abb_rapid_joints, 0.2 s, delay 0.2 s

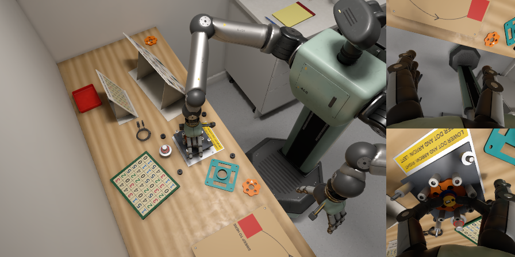R joints 112 41 -125 101 -68 12 88, 537 -265 73, 0 0 -100, 52 86 0, 20, tips 0 -22 129, 23 87 141, 0 16 130, -23 91 138. L joints 151 47 -132 120 -78 36 -118, 439 282 278, 0 0 -100, 0 -100 0, 126, tips 0 76 145, 23 -74 147, 0 -74 147, -23 -74 147. Torso joints 698. Base. Camera 888 263 1222, -29 -43 -86, -80 61 -4
T_ROB_R: MoveAbsJ [112.0,41.3,-124.6,101.3,-67.8,12.0,88.4], vmax, fine, tool0;
T_ROB_R: g_MoveTo 20.1;
T_ROB_R: Set_thumb [0.0,-22.1,128.8];
T_ROB_R: Set_index [23.0,86.9,140.5];
T_ROB_R: Set_middle [0.0,15.7,130.0];
T_ROB_R: Set_ring [-23.0,91.3,138.5];
T_ROB_L: MoveAbsJ [150.6,47.2,-131.8,120.0,-77.8,35.9,-118.1], vmax, fine, tool0;
T_ROB_L: g_MoveTo 126.1;
T_ROB_L: Set_thumb [0.0,75.7,144.9];
T_ROB_L: Set_index [23.0,-74.1,146.5];
T_ROB_L: Set_middle [0.0,-74.1,146.5];
T_ROB_L: Set_ring [-23.0,-74.1,146.5];
Set_torso [698.0];
Set_base [0.0,0.0,0.0];

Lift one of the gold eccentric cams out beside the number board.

T_ROB_R: MoveAbsJ [111.9,41.3,-124.6,101.0,-67.9,12.3,88.8], vmax, fine, tool0;
T_ROB_R: g_MoveTo 5.0;
T_ROB_R: Set_thumb [0.0,-16.7,126.8];
T_ROB_R: Set_index [23.0,93.7,136.2];
T_ROB_R: Set_middle [0.0,9.4,126.3];
T_ROB_R: Set_ring [-23.0,97.2,133.8];
